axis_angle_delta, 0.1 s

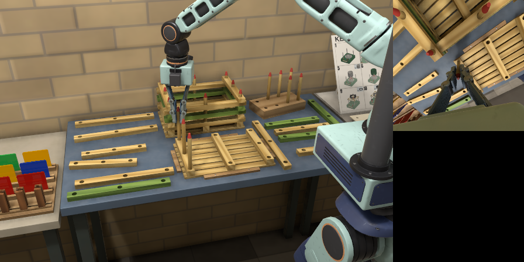R 464 437 118, 1 1 -100, -34 -94 -1, 11. Base. Camera -641 627 726, 84 -19 -51, -22 -97 -1

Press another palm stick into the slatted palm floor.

position: 0.0 0.0 -0.2; rotation: -0.57 0.82 0.08 0.4; gripper: 0.0
